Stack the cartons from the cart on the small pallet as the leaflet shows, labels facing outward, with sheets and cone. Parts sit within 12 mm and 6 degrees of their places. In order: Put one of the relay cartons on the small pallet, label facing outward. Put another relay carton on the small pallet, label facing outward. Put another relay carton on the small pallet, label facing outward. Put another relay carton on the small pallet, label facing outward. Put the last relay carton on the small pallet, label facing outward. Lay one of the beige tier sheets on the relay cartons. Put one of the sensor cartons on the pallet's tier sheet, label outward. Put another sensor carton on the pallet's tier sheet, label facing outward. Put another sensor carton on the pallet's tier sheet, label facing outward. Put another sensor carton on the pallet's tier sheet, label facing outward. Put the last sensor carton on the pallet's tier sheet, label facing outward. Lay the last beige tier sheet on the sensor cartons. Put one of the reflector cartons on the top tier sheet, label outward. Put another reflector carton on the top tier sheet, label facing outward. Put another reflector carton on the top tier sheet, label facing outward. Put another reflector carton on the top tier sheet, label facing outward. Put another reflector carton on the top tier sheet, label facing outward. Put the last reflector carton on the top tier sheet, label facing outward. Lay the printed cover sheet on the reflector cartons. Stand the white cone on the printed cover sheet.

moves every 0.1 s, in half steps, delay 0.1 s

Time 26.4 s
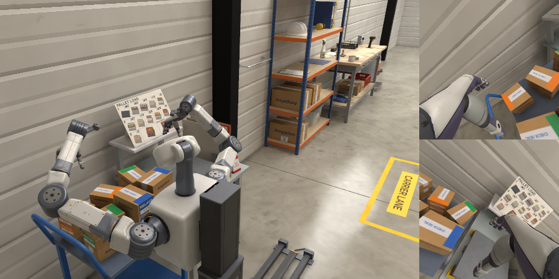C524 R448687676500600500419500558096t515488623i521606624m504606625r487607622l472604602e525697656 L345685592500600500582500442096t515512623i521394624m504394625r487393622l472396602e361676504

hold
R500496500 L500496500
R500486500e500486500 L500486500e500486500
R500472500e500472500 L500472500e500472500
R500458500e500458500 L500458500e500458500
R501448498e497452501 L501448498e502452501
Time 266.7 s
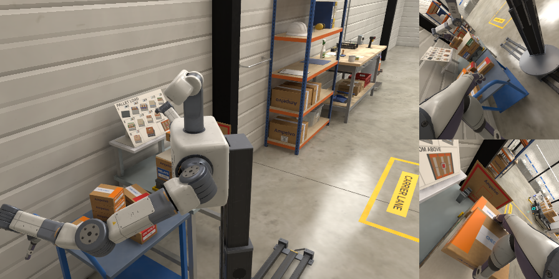C524 R452716745509599492558502582096t516485621i521612620m504609625r488608621l472604602e475688659 L350719495489599506441498419096t515528614i521379614m504378615r487378612l472382591e414672451

R499536497
R499554497502498501500
R500556500
R501554498501498503500
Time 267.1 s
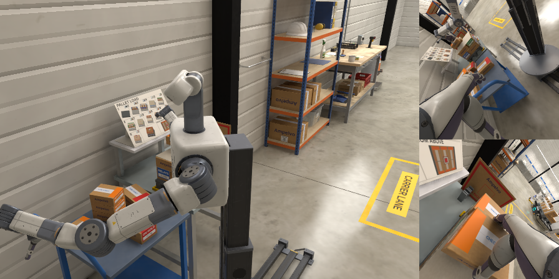C524 R452723745508599493557501582096t516485621i521612620m504609625r488608621l472604602e475690657 L350719495489599506441498419096t515528614i521379614m504378615r487378612l472382591e414672451

R500544500501498503500
R499534497
R498526499t498509502i500492503m501491501r501491502l501499501
R498514499t499503501i500497501m500497501r500497501l500500501
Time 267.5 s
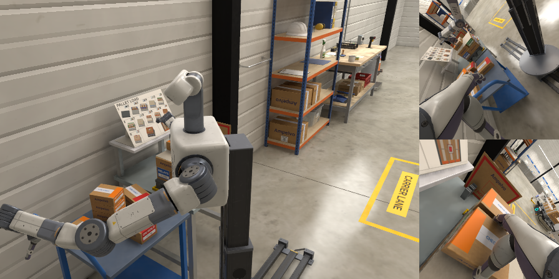C524 R452732745507599493556502583096t516485621i521612620m504609625r488608621l472604602e475694655 L350719495489599506441498419096t515528614i521379614m504378615r487378612l472382591e414672451

R500506500t500499499i500501499m500501499r500501499l500501499
Rt499497498i500503498m500503498r500503498l500503497
Rt498497498i500503498m500503498r500503498l500505497
Rl500504497
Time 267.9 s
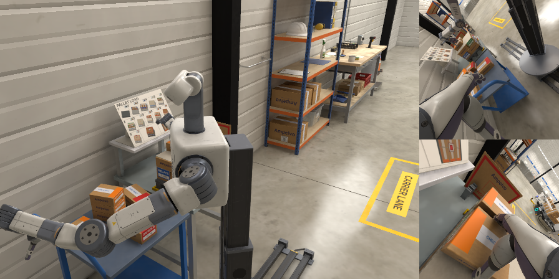C524 R452733745507600494556501583096t516481619i521615618m504611623r487611620l472604603e475694654 L350719494489599506441499419096t515528614i521379614m504378615r487378612l472382591e414672451

R501500498500500500500l499503498
R501496498505500496500i500498501l499503498
R499492497512500491500t501500500i500496502l499503498
R497488498519498488500l499504497
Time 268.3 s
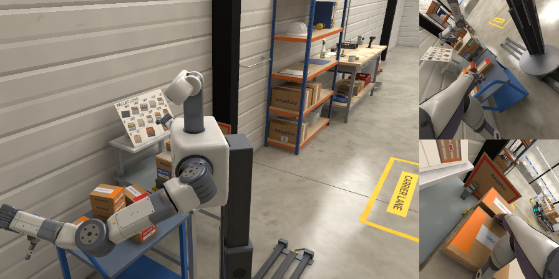C524 R452733745509599495556499583096t515480618i521615618m504613622r487612619l472607601e475694654 L350719495489599506441498419096t515528614i521379614m504378615r487378612l472382591e414672451

R495486497521498485500i500499501m500503497r500504498l500504497
R497486498520498486500m500504497r500505497l499505496e518506494
R500490500515500491500
R508494510509500494500t500499500i500501500l500504497
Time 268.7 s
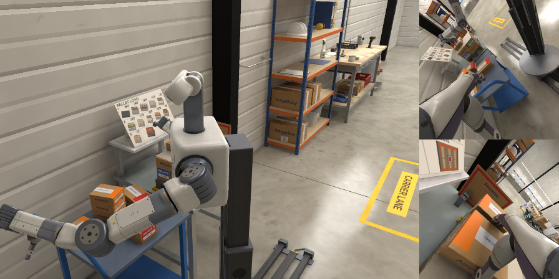C524 R451730745518598509555482582096t516480618i521614619m504616620r487616617l472609599e477697652 L350719495489599506441499419096t515528614i521379614m504378615r487378612l472382591e414672451

R512498519t499499500
R515498526r500499500
R515500526t499500500m500499500l500501499
R511500516
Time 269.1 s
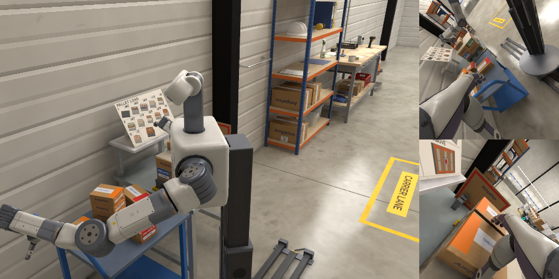C524 R454730748520597511554479581096t515478618i521615619m504617620r487617616l472613596e478695653 L350719494489599506441499419096t515528614i521379614m504378615r487378612l472382591e414672451

Rt500501500
hold
hold
R498478496i500502498m500503499r500503498l500502498
R494458491t502494496i500506495m500506496r500506495l500506495
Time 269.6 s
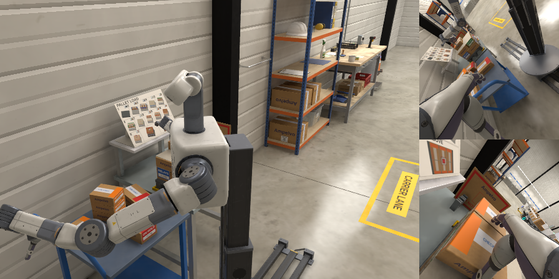C524 R455730750520597511554479581096t515478618i521615619m504616619r487616616l472613596e478694654 L350719494489599506441499419096t515528614i521379614m504378615r487378612l472382591e414672451

R488452485502496501500t498494496r500506496
R480464476500492500500i500505497
R464482459498486499500t499498498
R445494440497480501500
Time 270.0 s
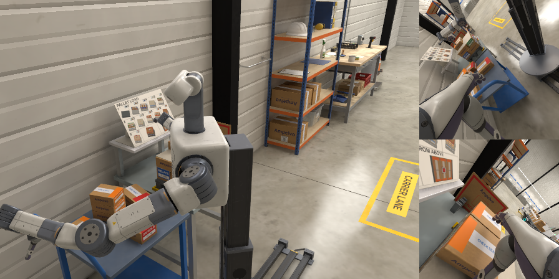C524 R452722747520597512552479583096t514473614i521620614m504622616r487622612l472618591e479695654 L350719495489599506441498419096t515528614i521379614m504378615r487378612l472382591e414672451

R427506420497474501500e516530470
R417508407496470502500e514530469
R411510401496468502500e509528470
R410512398494466501500e503528472
